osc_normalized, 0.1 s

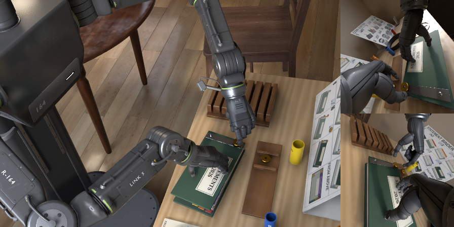R 493 64 51, 0 0 -100, 71 71 0, 63, tips 14 3 104, 17 77 105, 3 80 105, -11 78 102, -23 79 90. L 533 178 82, 0 1 -100, -65 76 1, 22, tips 13 -15 104, 13 -64 105, 6 -36 62, -8 -34 55, -18 -32 50. Base. Camera 778 -466 915, -39 57 -72, 88 46 -12

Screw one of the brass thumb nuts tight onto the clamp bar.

[0.000, 0.000, 0.000, 0.000, 0.000, 0.000, -0.58, 0.000, 0.000, 0.000, 0.000, 0.000, 0.000, 0.000, 0.000, 0.000, 0.000, 0.000, 0.000, 0.000, 0.000, 0.000, 0.002, 0.002, 0.001, 0.002, -0.009, 0.180, 0.44, 0.000, 0.000, 0.000, 0.000, 0.000, 0.000, 0.000, 0.000, 0.000, 0.000, 0.000, 0.000, 0.000, 0.000, 0.000, 0.000, 0.000, 0.000]
